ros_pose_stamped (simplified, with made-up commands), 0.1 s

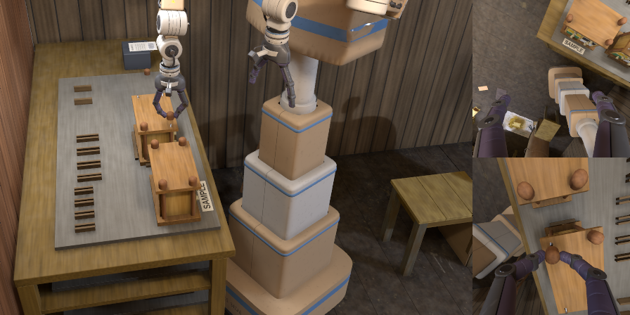R 436 -152 195, 0 0 -100, 74 -67 0, 18, tips 0 -16 146, 0 19 146. L 360 197 418, 0 0 -100, 0 -100 0, 126, tips 0 75 146, 0 -74 147. Base. Camera 1336 1091 1205, -55 -57 -61, -74 67 4
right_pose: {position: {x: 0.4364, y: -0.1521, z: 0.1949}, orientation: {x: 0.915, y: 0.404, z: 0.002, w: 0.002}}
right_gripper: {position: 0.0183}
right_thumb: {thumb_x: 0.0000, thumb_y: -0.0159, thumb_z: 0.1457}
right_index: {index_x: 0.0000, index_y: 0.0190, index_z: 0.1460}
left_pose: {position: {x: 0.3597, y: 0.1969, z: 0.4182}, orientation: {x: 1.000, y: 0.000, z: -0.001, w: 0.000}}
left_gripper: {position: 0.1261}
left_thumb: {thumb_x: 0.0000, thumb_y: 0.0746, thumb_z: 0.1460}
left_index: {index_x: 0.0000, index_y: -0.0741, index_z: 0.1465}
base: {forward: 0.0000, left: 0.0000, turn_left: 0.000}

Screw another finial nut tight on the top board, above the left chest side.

right_pose: {position: {x: 0.4373, y: -0.1493, z: 0.1875}, orientation: {x: 0.894, y: 0.447, z: 0.001, w: 0.002}}
right_gripper: {position: 0.0037}
right_thumb: {thumb_x: 0.0000, thumb_y: -0.0036, thumb_z: 0.1407}
right_index: {index_x: 0.0000, index_y: 0.0008, index_z: 0.1389}
left_pose: {position: {x: 0.3597, y: 0.1970, z: 0.4182}, orientation: {x: 1.000, y: 0.000, z: -0.001, w: 0.000}}
